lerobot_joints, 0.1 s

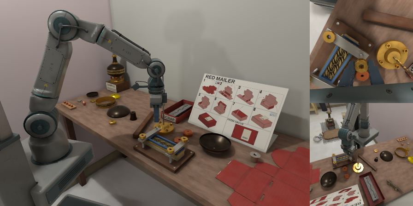R joints 53 19 -13 106 5 56 -172, 270 -416 125, -1 1 -100, 97 26 0, 26. Torso joints 375. Base. Camera -451 -653 528, 87 29 -40, 31 -95 -3
{"j1.pos": 52.7, "j2.pos": 18.9, "j3.pos": -12.8, "j4.pos": 105.7, "j5.pos": 4.8, "j6.pos": 56.3, "j7.pos": -172.5, "grip.pos": 24, "t1.pos": 375.4, "forward.pos": 0.0, "left.pos": 0.0, "turn_left.pos": 0.0}

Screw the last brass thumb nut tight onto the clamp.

{"j1.pos": 52.8, "j2.pos": 19.5, "j3.pos": -12.7, "j4.pos": 106.3, "j5.pos": 5.0, "j6.pos": 55.1, "j7.pos": -172.6, "grip.pos": 0, "t1.pos": 375.4, "forward.pos": 0.0, "left.pos": -0.1, "turn_left.pos": 0.0}
